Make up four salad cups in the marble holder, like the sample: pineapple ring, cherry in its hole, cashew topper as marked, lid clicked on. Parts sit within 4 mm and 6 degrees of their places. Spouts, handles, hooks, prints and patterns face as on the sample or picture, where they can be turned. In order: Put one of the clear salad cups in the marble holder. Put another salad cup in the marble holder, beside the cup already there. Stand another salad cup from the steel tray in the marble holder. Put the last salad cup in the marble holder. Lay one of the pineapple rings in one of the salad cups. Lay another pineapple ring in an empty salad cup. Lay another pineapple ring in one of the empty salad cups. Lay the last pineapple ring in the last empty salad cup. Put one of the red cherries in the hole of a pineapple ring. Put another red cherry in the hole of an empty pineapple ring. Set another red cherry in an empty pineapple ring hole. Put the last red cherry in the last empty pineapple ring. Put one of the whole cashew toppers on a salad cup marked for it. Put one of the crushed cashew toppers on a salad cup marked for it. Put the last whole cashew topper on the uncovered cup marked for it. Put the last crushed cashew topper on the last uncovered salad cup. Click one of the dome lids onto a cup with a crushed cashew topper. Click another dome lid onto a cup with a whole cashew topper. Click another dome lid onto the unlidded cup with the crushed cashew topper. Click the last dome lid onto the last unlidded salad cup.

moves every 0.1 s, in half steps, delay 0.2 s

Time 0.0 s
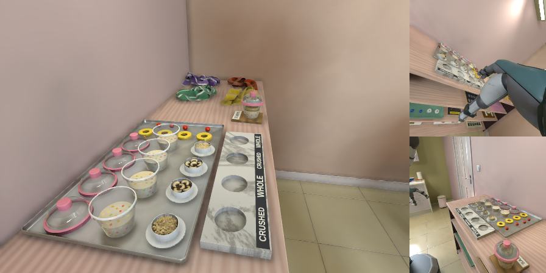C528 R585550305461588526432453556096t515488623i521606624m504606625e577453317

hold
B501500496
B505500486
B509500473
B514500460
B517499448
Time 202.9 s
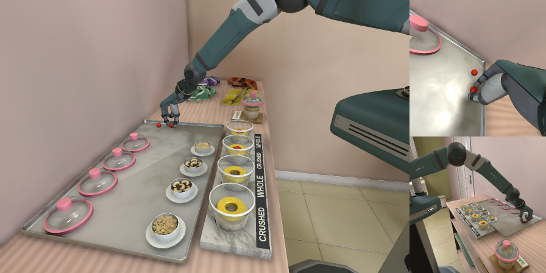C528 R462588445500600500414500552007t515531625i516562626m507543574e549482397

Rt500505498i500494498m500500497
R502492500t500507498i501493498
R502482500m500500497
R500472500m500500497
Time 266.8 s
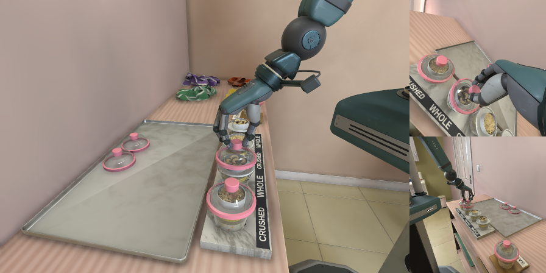C528 R513560352500600500400500501020t515529624i522562626m504564625e586431355

R500516500
hold
R500502500
hold
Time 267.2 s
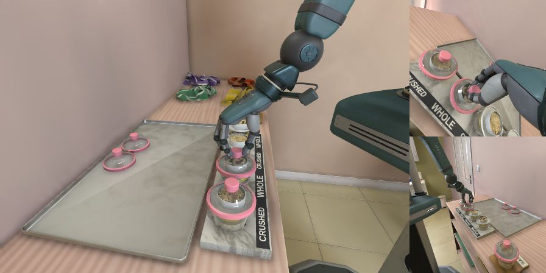C528 R513564352500600500400500501019t515529624i522562625m504564625e582433355

hold
R502510500
R502516500
R502520500
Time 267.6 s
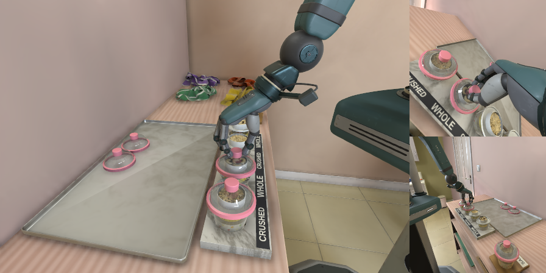C528 R513564352499600500400499501019t515529624i522562625m504564625e582433355

R502524502
R502526502
hold
R502518502
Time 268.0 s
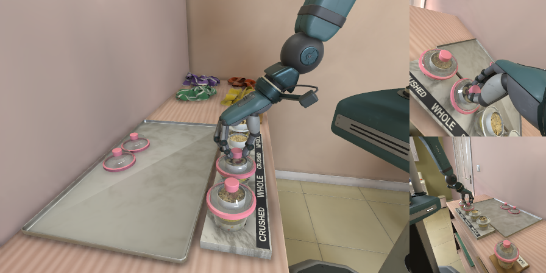C528 R513564352499600500400499502019t515528624i522562625m504564625e581433355

R502506502
R500496502
R500488502
R500488500
R500492500
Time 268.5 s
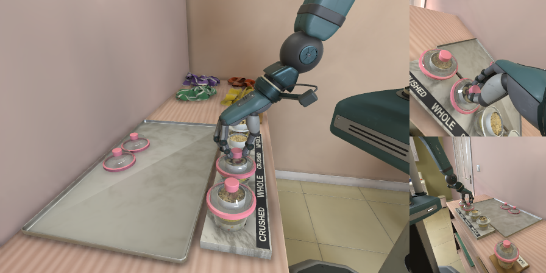C528 R513564352500600500400500501020t515528624i522562625m504564625e583433355

hold
hold
hold
R498506500
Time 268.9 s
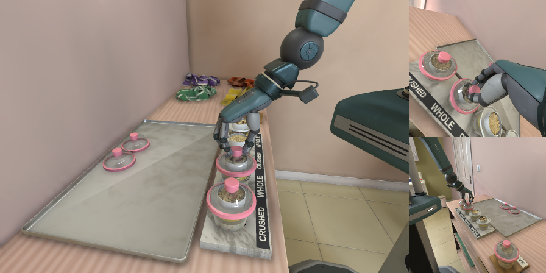C528 R513562352500600500400500501020t515529624i522562625m504564625e584432355

R496512501t501510498i499493498m500498499
Rt500503499i500498499m500499499
Rt500499500i500501500m500501500
Rt500497500i500503500m500503500
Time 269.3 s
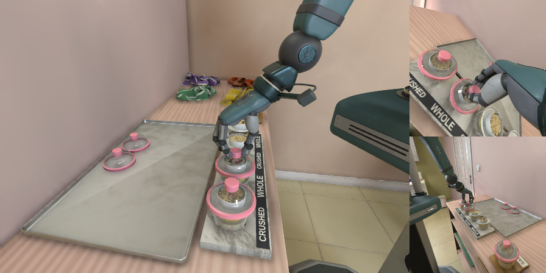C528 R512564352500600500400500501020t515528624i522562625m504564625e582433355

Rt500495500i500505500m500505500
Rt500494500i500509500m500506500
Rt500497500i500506500
hold
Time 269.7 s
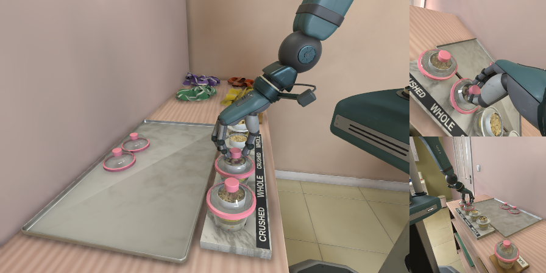C528 R512564352500600500400500501031t515523624i522568626m504569625e582433355

R500498500
R500480502
R498462502
R481460508500502500500
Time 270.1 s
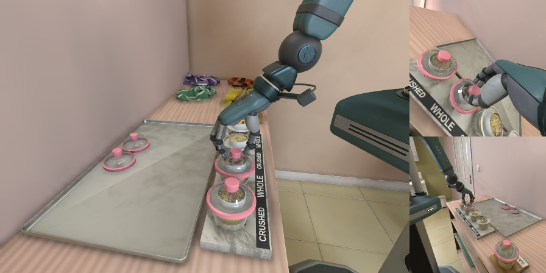C528 R512562352500600500400500501035t515522624i522571625m504572625e583432355

R456468516500504500500t500499500i499501500m500501500
R428488527500506500500
R409504535500508500500
R400512541500508500500i500501500
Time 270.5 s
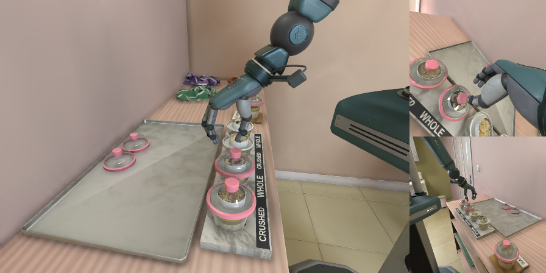C528 R503556356500600500400500504036t515521624i521572625m504572625e584432356

R398516541500506500500
R400518541500506502500
R400516541500506502500
R400516541500506502500
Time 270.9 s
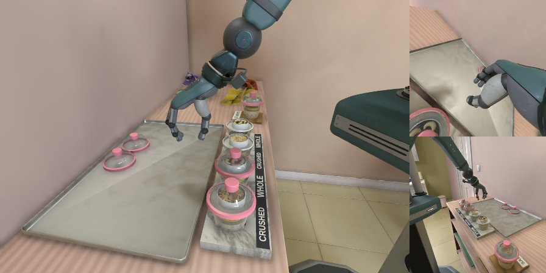C528 R481559364501600500400501510037t515521624i521573626m504572625e569441360

R400518541500506502500
R398518541500504502500
R398516541500504502500
R400516541500504502500
